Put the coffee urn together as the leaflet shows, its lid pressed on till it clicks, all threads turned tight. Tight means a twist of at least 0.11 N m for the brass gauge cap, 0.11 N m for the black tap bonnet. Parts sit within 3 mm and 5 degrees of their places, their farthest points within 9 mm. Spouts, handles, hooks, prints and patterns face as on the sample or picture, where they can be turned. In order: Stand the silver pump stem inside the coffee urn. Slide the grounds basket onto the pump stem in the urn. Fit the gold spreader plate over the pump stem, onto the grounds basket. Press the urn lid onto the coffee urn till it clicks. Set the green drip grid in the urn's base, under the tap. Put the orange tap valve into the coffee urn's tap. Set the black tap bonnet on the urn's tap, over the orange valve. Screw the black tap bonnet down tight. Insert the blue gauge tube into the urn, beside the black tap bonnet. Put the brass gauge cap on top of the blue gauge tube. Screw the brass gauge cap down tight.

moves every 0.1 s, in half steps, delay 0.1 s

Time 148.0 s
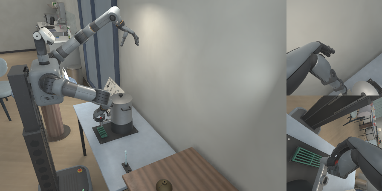C528 R412742590515589543402519494027t517525623i526569625m506568624r487540559e437642503 L473587607500600500408500461096t517513622i529394623m506393625r482393621e379580631

R495500502500566500500t500513497e491518460
R492500506501566502500r500501499e468578429
R494500507500570500500r500501499e448610418
R496498506502572499500i500494499r500501499
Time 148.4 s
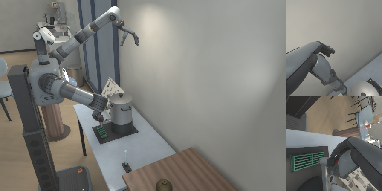C528 R411742590533589531411519541027t517524624i525568624m506568624r487541557e435646494 L473587607500600500408500461096t517513622i529394623m506393625r482393621e379580631

R497500508501574497500
R499500507501574497500
R501500508499574498500
R503500507499574498500t501513497r500501500
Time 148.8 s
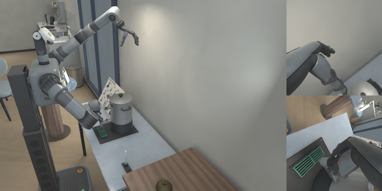C528 R411742590545589510445518581028t517525624i525568625m506568624r486542556e421669483 L472587607500600500408500461096t517513622i529394623m506393625r482393621e379580631

R503500507499574498500m500496499
R505500507499574498500t501513497
R504500505499572498500
R504500505499564498500t500506499i500496500m500498500e453544536
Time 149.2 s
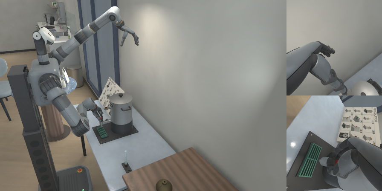C528 R411742591543589485495519598028t517525624i526569625m506568624r486543556e406684485 L472587607500600500408500461096t517513622i529394623m506393625r482393621e379580631

R505500502499550498500t499500500i500499500m500499500
Rt500499500i500501500m500501500
R504502498499490498500t499498500m500502500
R500502496499460498500t499498500i500502500m500502500
